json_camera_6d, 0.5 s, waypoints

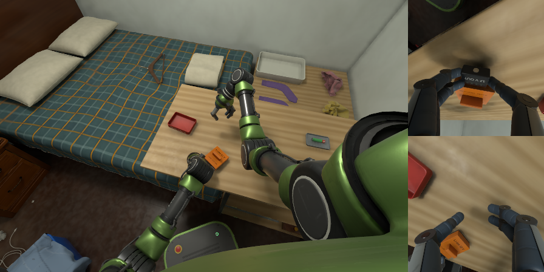R 95 -102 950, 0 53 85, 93 -32 20, 43, tips 0 -31 146, 12 29 146, -12 29 146. L 7 144 883, 31 28 91, -68 -60 42, 41, tips 0 28 144, 12 -32 147, -12 -28 145. Base. Camera 1646, 0 -53 -85
{"right": {"position": [0.095, -0.102, 0.950], "rotation": [-0.373, -0.789, 0.488, 0.928, -0.315, 0.200], "gripper": 0.043, "thumb": [0.000, -0.031, 0.146], "index": [0.012, 0.029, 0.146], "middle": [-0.012, 0.029, 0.146]}, "left": {"position": [0.007, 0.144, 0.883], "rotation": [-0.660, 0.751, -0.005, -0.684, -0.598, 0.419], "gripper": 0.041, "thumb": [0.000, 0.028, 0.144], "index": [0.012, -0.032, 0.147], "middle": [-0.012, -0.028, 0.145]}, "base": [0.000, 0.000, 0.000]}

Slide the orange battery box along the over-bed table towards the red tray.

{"right": {"position": [0.066, -0.079, 0.943], "rotation": [-0.373, -0.789, 0.488, 0.928, -0.315, 0.200], "gripper": 0.043, "thumb": [0.000, -0.031, 0.146], "index": [0.012, 0.030, 0.146], "middle": [-0.012, 0.030, 0.146]}, "left": {"position": [-0.118, 0.087, 0.918], "rotation": [-0.820, 0.561, 0.110, -0.441, -0.744, 0.502], "gripper": 0.026, "thumb": [0.000, -0.010, 0.125], "index": [0.012, 0.005, 0.133], "middle": [-0.012, 0.002, 0.134]}, "base": [0.000, 0.000, 0.000]}
